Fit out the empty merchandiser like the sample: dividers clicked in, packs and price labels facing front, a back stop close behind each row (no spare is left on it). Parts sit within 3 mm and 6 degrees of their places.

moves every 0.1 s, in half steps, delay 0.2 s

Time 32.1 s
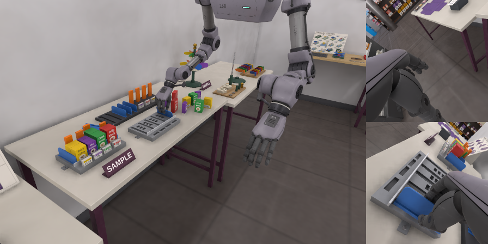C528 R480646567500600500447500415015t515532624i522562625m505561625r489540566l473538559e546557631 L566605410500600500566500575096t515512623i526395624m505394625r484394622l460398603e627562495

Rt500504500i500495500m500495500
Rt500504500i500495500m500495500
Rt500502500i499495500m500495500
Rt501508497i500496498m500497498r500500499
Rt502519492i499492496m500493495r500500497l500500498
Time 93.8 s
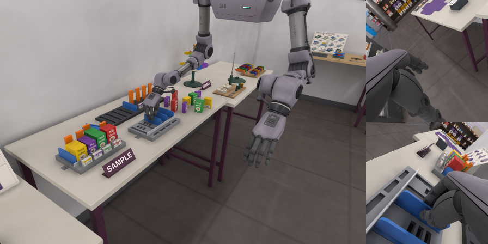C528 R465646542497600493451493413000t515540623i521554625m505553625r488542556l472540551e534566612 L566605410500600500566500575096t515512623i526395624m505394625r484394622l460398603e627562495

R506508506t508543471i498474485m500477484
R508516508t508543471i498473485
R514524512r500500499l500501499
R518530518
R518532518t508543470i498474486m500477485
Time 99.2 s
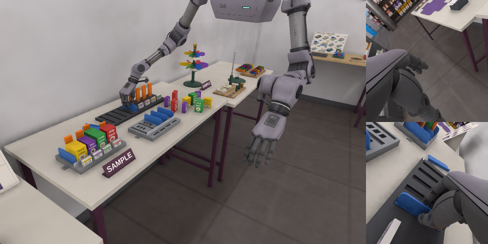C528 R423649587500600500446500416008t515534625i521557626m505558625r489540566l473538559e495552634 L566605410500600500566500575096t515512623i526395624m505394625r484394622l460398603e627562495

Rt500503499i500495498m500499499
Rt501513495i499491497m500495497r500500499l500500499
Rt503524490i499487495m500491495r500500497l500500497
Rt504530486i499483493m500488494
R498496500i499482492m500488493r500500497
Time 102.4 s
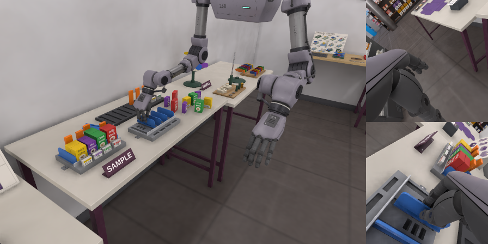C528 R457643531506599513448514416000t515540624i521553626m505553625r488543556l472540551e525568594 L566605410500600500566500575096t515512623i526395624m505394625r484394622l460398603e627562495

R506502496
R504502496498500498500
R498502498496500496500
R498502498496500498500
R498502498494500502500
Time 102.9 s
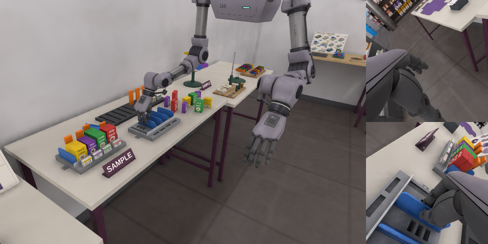C528 R458645530508599514446516417000t515540624i521553626m505553625r488543556l472541551e525568593 L566605410500600500566500575096t515512623i526395624m505394625r484394622l460398603e627562495

R502502504486500508500
R506504510480500514500
R508506512480500514500
R504506510484502510500
hold
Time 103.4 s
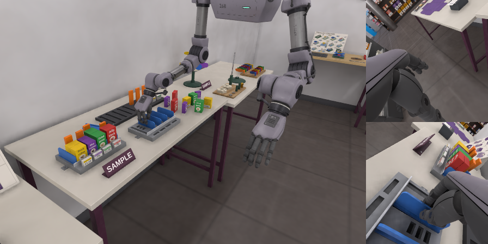C528 R458646530504600503446505416000t515540624i521553626m505553625r488543556l472541551e527568597 L566605410500600500566500575096t515512623i526395624m505394625r484394622l460398603e627562495

R502502502
hold
hold
R502502502496500502500t506533483i498478490m500486492
R504504506494500506500t509546469i498470484m500479486
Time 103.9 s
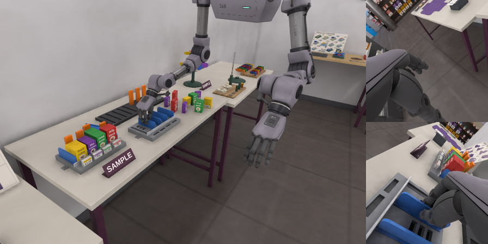C528 R458646531499600496446496416000t515540624i521553626m505553625r488543556l472541551e529568600 L566605410500600500566500575096t515512623i526395624m505394625r484394622l460398603e627562495

R508510510496500504500t509547467i498469483m500478485
R512518510
R516526514t510547467i497469482m500477485
R520534518
R520536518t509546467i497469483
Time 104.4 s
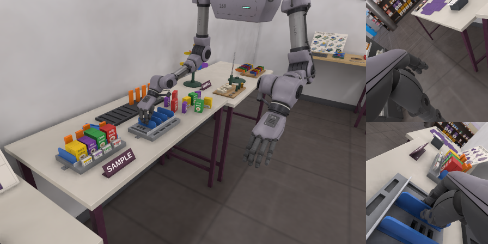C528 R459647532496600492446491416000t514541624i521553626m505553625r488543556l472541551e530568602 L565605410500600500566500575096t515512623i526395624m505394625r484394622l460398603e627562495

R518530518
R510516510
R500502502504500496500
R500500500
R500500500
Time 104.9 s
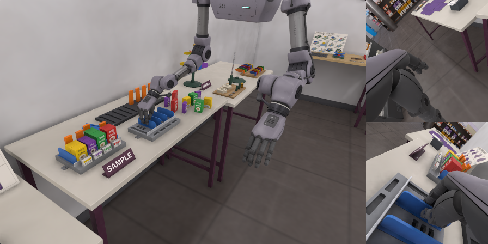C528 R459647532495600492446490417000t513542623i521554627m505554625r488543556l472541551e531568603 L565605410500600500566500575096t515512623i526395624m505394625r484394622l460398603e627562495

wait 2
R500496502t509544470i498471484m500477485
R500494500t508538477i498474487m500481488r500500499l500500499
R500494500t506532483i498478490m500484491
Rt505525489i499483493m500488494r500501499
Rt503517493i499487495m500491496
Rt503515495i499488496m500493497
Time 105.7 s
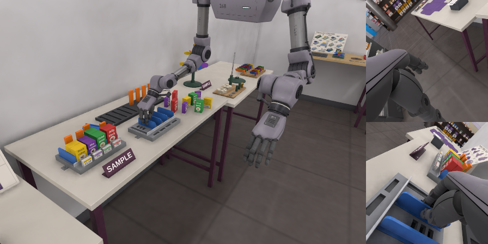C528 R459647532496600493446492416000t514541624i521554626m505554625r488543555l472541550e530568602 L566605410500600500566500575096t515512623i526395624m505394625r484394622l460398603e627562495

Rt502511496i499492497m500495497
Rt500504499i500497499m500498499
Rt500500499i500500499m500500499
Ri500501500m500501500
R502496502t500500499i500502500
Ri500502500m500501500
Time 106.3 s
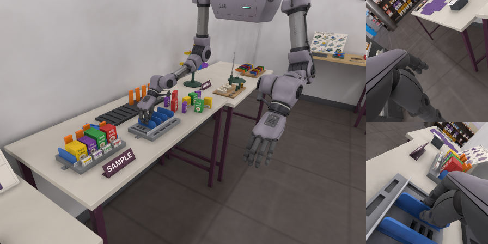C528 R459646531496600493446492416001t514539625i521554627m505555626r488544555l472541550e530568602 L566605410500600500566500575096t515512623i526395624m505394625r484394622l460398603e627562495

Rt500498500i500504499m500503500r500500501
Rt500494500i501509498m500507499r500498503l500499503
Rt501491500i501512496m500509499r500499505l501497505
Rt501489500i502515497m500510500r500499505l501498506
Rt501488500i501511500m500510500r500499505l500498505
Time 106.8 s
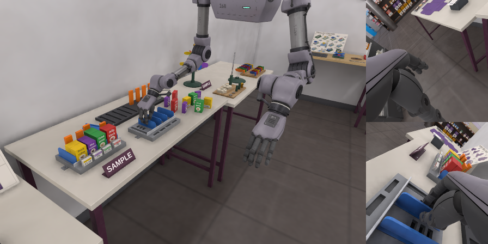C528 R459646532497600493446492416005t514537624i521557627m505558626r488544555l472541550e530568602 L566605410500600500566500575096t515512623i526395624m505394625r484394622l460398603e627562495

Rt500488501i501508502m500511501r500499505l500500504
Rt500489500i501506501m500510500r500498504l500500503
Rt500494500i500504501m500505500r500499503
Rt500496500r500499502
hold
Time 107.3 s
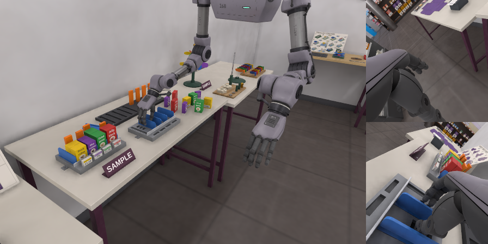C528 R459646532496600493446492416041t515520624i523575625m505576625r489541564l473538559e530568602 L566605410500600500566500575096t515512623i526395624m505394625r484394622l460398603e627562495

Rt500496500
hold
R502494502t500495500
R502470502
R500444508500504500500t500495501
R491430536502528498500t500500501
R485430572504554498500t500502500
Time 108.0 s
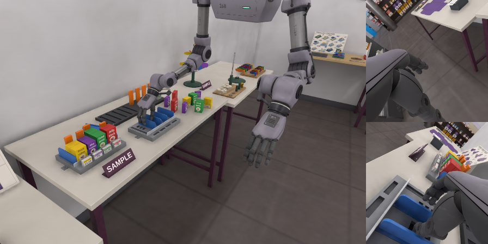C528 R459643532496600493446492416047t515515624i523577626m505577625r489540566l473538559e531568603 L566605410500600500566500575096t515512623i526395624m505394625r484394622l460398603e627562495

R480436600504574496500
R476446612502586496500
R472456614502588496500
R472460618504590496500
R472468620504592496500
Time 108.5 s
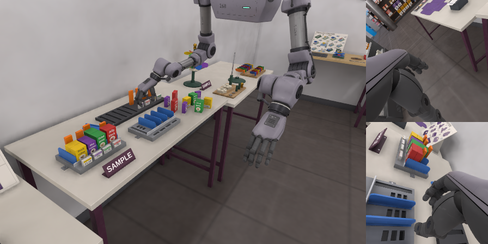C528 R455626551497600497412496452046t515516624i523577626m505577625r489540566l473538559e539565616 L566605410500600500566500575096t515512623i526395624m505394625r484394622l460398603e627562495

R474478612502588496500
R478494594502572498500
R485508570502552498500
R493512538502528498500
hold
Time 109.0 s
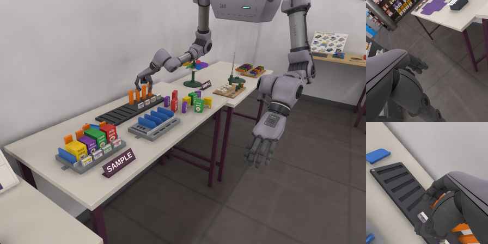C528 R448619580499600499404500527046t515516624i523577626m505577625r489540566l473538559e533561629 L566605410500600500566500575096t515512623i526395624m505394625r484394622l460398603e627562495

hold
R500502500
R500502500500502500500
R500500500
R500500500500500500500 B502500500
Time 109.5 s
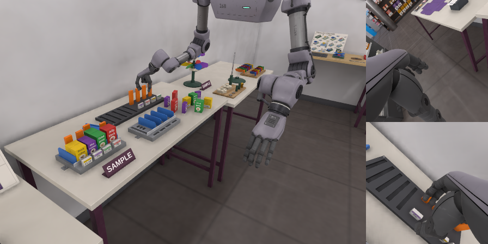C528 R448620585500600500408500539046t515516624i523577626m505577625r489540566l473538559e531560630 L566605410500600500566500575096t515512623i526395624m505394625r484394622l460398603e627562495

B508502500
B516505500
B525508499
B534510499
B541512499
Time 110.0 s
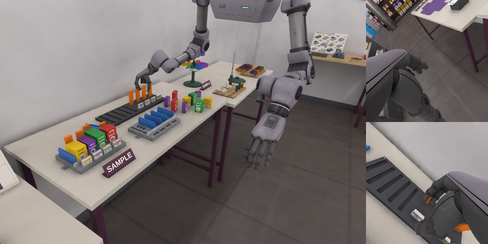C528 R446621582500600499408500539046t515516624i523577626m505577625r489540566l473538559e529560627 L564605407500600500566500575096t515512623i526395624m505394625r484394622l460398603e626562492

B547514499
B553516499
B559517499
B564518499
B565519499
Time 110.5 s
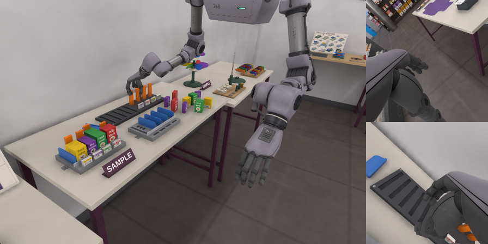C528 R437621561500600499408500540046t515516624i523577626m505577625r489540566l473538559e520560606 L554605386500600500566500575096t515512623i526395624m505394625r484394622l460398603e616562471

B567520499
B567520499
B569520499
B567520499
B565519499
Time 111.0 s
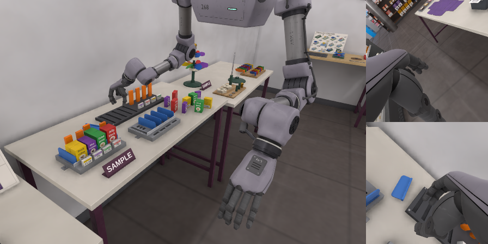C528 R421621528500600499408500540046t515516624i523577626m505577625r489540566l473538559e504560573 L538605353500600500567500575096t515512623i526395624m505394625r484394622l460398603e600562437

B562518499
B557517499
B552515499
B545513499
B537511500
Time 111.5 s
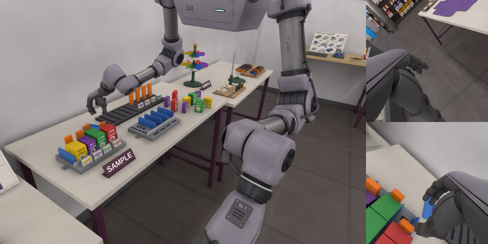C528 R407620499500600499408500540046t515516624i523577626m505577625r489540566l473538559e489560541 L523605323500600500567500574096t515512623i526395624m505394625r484394622l460398603e584562405

B530509500
B522507500
B514504499
B506501500
hold
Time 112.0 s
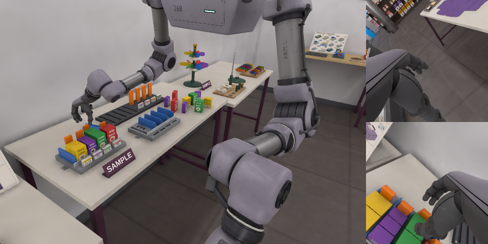C528 R397620479500600499409500540046t515516624i523577626m505577625r489540566l473538559e481560523 L513605303500600500567500574096t515512623i526395624m505394625r484394622l460398603e576562387

hold
hold
hold
hold
E492496
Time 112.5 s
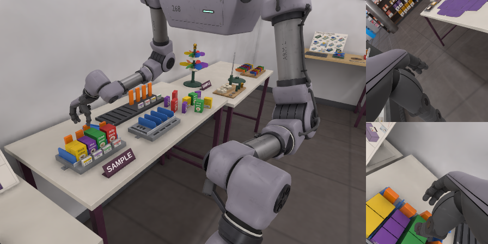C528 R396621478500600499409500540046t515516624i523577626m505577625r489540566l473538559e480560522 L512605302500600500567500574096t515512623i526395624m505394625r484394622l460398603e575562386

E468487
E434473
E404460
E388454
E391455
E412464
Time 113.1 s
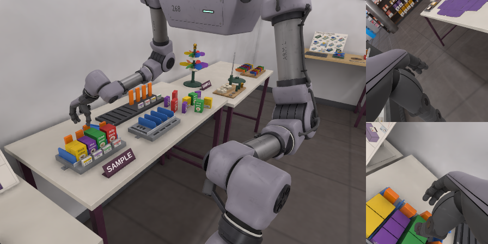C528 R396621478500600499409500540046t515516624i523577626m505577625r489540566l473538559e480560522 L512605301500600500567500574096t515512623i526395624m505394625r484394622l460398603e575562386

hold
hold
hold
hold
hold
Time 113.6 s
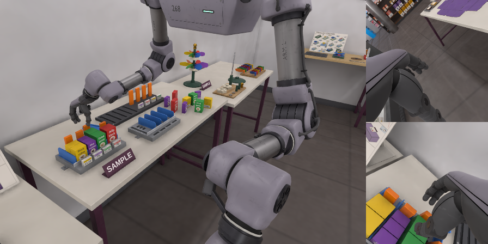C528 R396621478500600499409500540046t515516624i523577626m505577625r489540566l473538559e480560522 L512605301500600500567500574096t515512623i526395624m505394625r484394622l460398603e575562386

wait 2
R500488500
R499480508500506500500
R491492549499536498500
R484512592498568497500
R477534617496584495500
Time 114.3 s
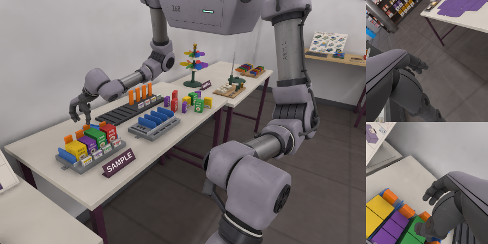C528 R396618478500600499409500542046t515516624i523577626m505577625r489540566l473538559e480560523 L512605301500600500567500574096t515512623i526395624m505394625r484394622l460398603e575562386

R477552620496588495500
R476564622498592497500
R479568618498588497500
R480576617496586498500
R482574606497578500500
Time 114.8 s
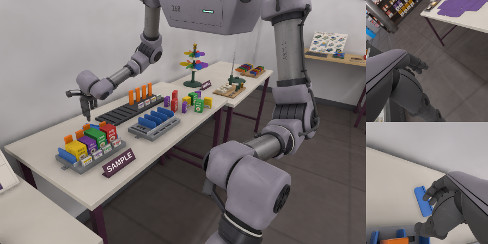C528 R391628506501600495460505591046t515516624i523577626m505577625r489540566l473538559e463554534 L512605302500600500567500574096t515512623i526395624m505394625r484394622l460398603e575562386

R487570582497562500500
R492560556497544500500
R496534528500522500500
R500510507
hold
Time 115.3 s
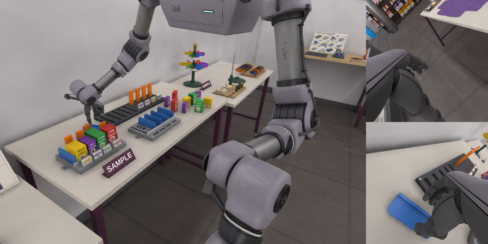C528 R387647531498600491522509597046t515516624i523577626m505577625r489540566l473538559e449553530 L512605302500600500567500574096t515512623i526395624m505394625r484394622l460398603e575562386

R500500500
hold
R499498496500496500500
R496484481500474500500
R488468464500448500500
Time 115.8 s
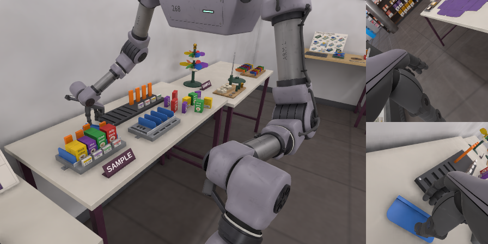C528 R387649532498600492525509597046t515516624i523577626m505577625r489540566l473538559e449553528 L512605301500600500567500574096t515512623i526395624m505394625r484394622l460398603e575562386

R483468448500426500500
R483480440500418500500
R485500444500424500500
R487512455500438500500
R492510473498464501500
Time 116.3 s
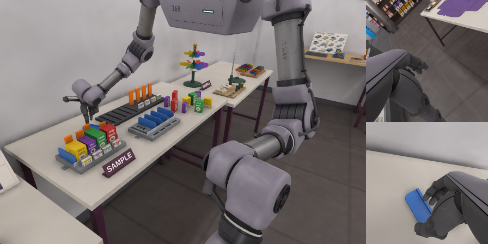C528 R384643520503600492469508595046t515516624i523577626m505577625r489540566l473538559e455553532 L512605301500600500567500574096t515512623i526395624m505394625r484394622l460398603e575562386

hold
hold
hold
B499500500
B493497500
B483491500
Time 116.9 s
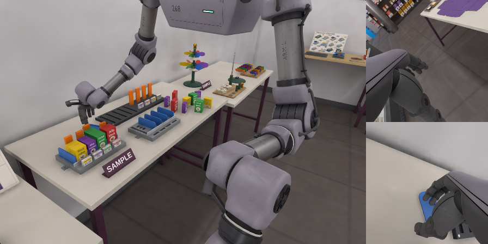C528 R382644516504600493449509586046t515516624i523577626m505577625r489540566l473538559e458555531 L512605301500600500567500574096t515512623i526395624m505394625r484394622l460398603e575562386

R501500504 B471485500
B461480500
B452476499
B447474499
B443471500
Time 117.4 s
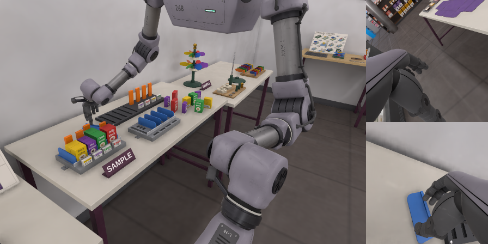C528 R385644527504600493449509586046t515516624i523577626m505577625r489540566l473538559e461555542 L515605313500600500567500574096t515512623i526395624m505394625r484394622l460398603e578562397

B443471500
B445472500
B452476499
B459479500
B468484500
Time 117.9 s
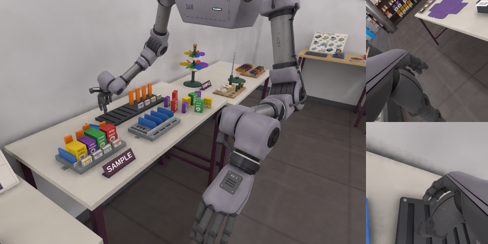C528 R395644560504600493449508586046t515516624i523577626m505577625r489540566l473538559e470555574 L524605346500600500567500574096t515512623i526395624m505394625r484394622l460398603e587562429

B479490500
B491496500
hold
hold
hold
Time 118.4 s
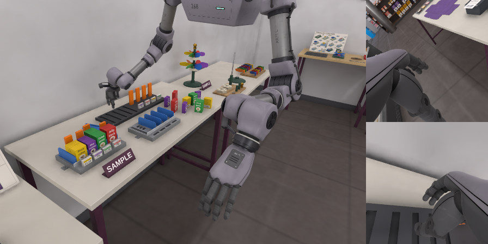C528 R399644576504600493449509586046t515516624i523577626m505577625r489540566l473538559e475555591 L528605362500600500567500574096t515512623i526395624m505394625r484394622l460398603e591562445

hold
hold
hold
R494488482500476500500
R490476463500450500500
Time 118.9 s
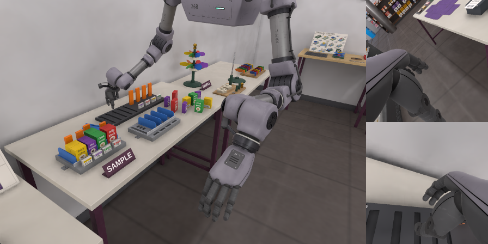C528 R399644575504600493449509586046t515516624i523577626m505577625r489540566l473538559e474555590 L528605361500600500567500574096t515512623i526395624m505394625r484394622l460398603e591562445

R487478450500430500500
R484486442500418500500
R482494436500412500500
R482498436500412500500
R483502438497414500500
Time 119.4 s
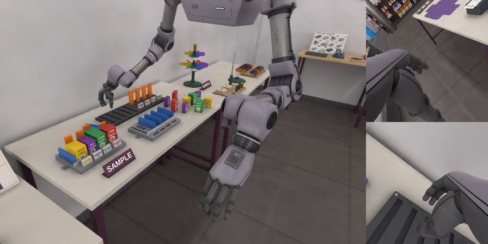C528 R396640564508600496412509546046t515516624i523577626m505577625r489540566l473538559e477553593 L528605361500600500567500574096t515512623i526395624m505394625r484394622l460398603e591562445

R482502436497410500500
R480504437498412501500
R482506436498412501500
R483510438500416500500
R483510440500418500500
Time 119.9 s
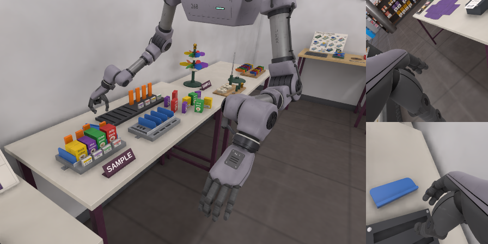C528 R391641548508600503405509469046t515516624i523577626m505577625r489540566l473538559e473553592 L528605361500600500567500574096t515512623i526395624m505394625r484394622l460398603e591562445

R484514442499418498500
R484516445499420498500
R485522446499426498500
R487528452500436500500
R494524469500458500500
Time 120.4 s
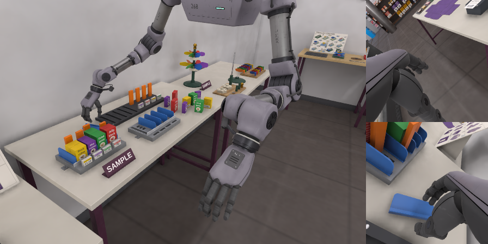C528 R387645532504600508451509413046t515516624i523577626m505577625r489540566l473538559e461555582 L528605361500600500567500574096t515512623i526395624m505394625r484394622l460398603e591562445

R499510486499480498500
R500502500
R500500503500500500500
hold
hold
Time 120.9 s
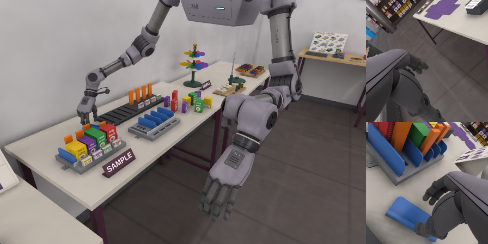C528 R386649527503600508475509404046t515516624i523577626m505577625r489540566l473538559e452556570 L528605361500600500567500574096t515512623i526395624m505394625r484394622l460398603e591562445

R500510500
R499526498
R500530497
R500518497
R500510500
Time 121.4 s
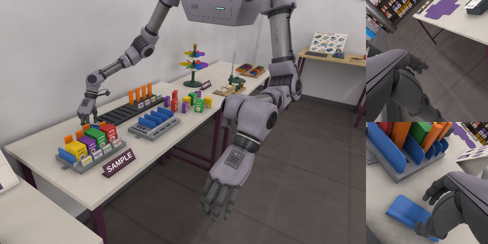C528 R385651527502600508474509404046t515516624i523577626m505577625r489540566l473538559e452556568 L528605361500600500567500574096t515512623i526395624m505394625r484394622l460398603e591562445

R500510500
R501508502
R502506506
R504506509t499502500
R504506509t499502500
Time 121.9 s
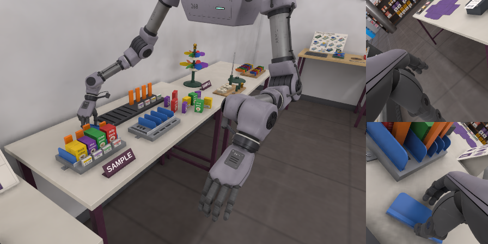C528 R385654527502600508474509404048t515515624i523577626m505577625r489540566l473538559e451556565 L528605361500600500567500574096t515512623i526395624m505394625r484394622l460398603e591562445

R504506509
hold
hold
Rt499500501
Ri500499500m500499500
